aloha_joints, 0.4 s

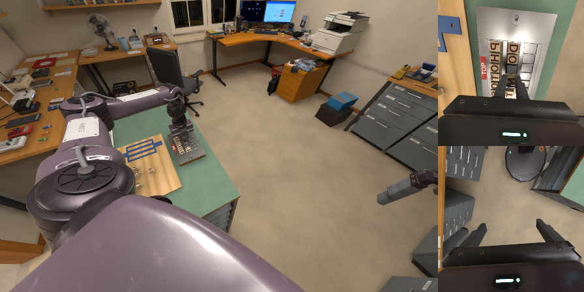R joints -17 139 44 121 -75 47 154, 387 -217 380, 0 0 -100, 0 100 0, 110. L joints 65 73 -78 76 -76 -4 -26, 450 510 60, 0 0 -100, 89 -46 0, 18. Torso joints 834. Base. Head 35 50. Camera 118 46 661, 52 37 -77, 57 -82 0
[1.137, 1.271, -1.368, 1.322, -1.331, -0.073, -0.451, 0.16, -0.292, 2.421, 0.765, 2.112, -1.310, 0.825, 2.689, 1.00, 0.834, 0.000, 0.000, 0.000, 0.612, 0.873]

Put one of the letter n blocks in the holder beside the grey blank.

[1.123, 1.264, -1.372, 1.312, -1.312, -0.073, -0.455, 0.09, -0.291, 2.421, 0.765, 2.112, -1.310, 0.825, 2.689, 1.00, 0.835, 0.000, 0.000, 0.000, 0.610, 0.873]
